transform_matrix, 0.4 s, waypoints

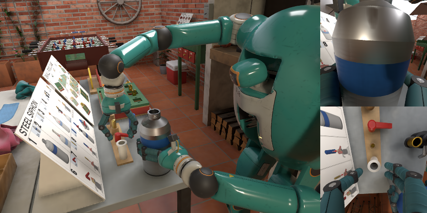R 564 -82 105, 1 -1 -100, -100 -4 -1, 49, tips 0 -33 145, 12 33 147, -12 33 147. L 465 -27 96, 31 -95 0, -95 -31 1, 73, tips 0 45 145, 12 -45 146, -12 -45 146. Base. Camera 592 561 501, -23 -87 -43, -96 28 -4
right matrix: 0.044 -0.999 0.008 0.564 -0.999 -0.044 -0.014 -0.082 0.014 -0.008 -1.000 0.105; gripper: 0.049; thumb: 0.000 -0.033 0.145; index: 0.012 0.033 0.147; middle: -0.012 0.033 0.147
left matrix: 0.005 -0.951 0.310 0.465 0.004 -0.310 -0.951 -0.027 1.000 0.006 0.003 0.096; gripper: 0.073; thumb: 0.000 0.045 0.145; index: 0.012 -0.045 0.146; middle: -0.012 -0.045 0.146
base: 0.000 0.000 0.000

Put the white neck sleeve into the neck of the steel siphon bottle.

right matrix: 0.044 -0.999 0.008 0.564 -0.999 -0.044 -0.014 -0.081 0.014 -0.007 -1.000 0.074; gripper: 0.042; thumb: 0.000 -0.028 0.145; index: 0.012 0.029 0.147; middle: -0.012 0.028 0.146
left matrix: 0.009 -0.951 0.309 0.466 0.003 -0.309 -0.951 -0.027 1.000 0.009 0.001 0.095; gripper: 0.058; thumb: 0.000 0.019 0.141; index: 0.012 -0.020 0.143; middle: -0.012 -0.020 0.143
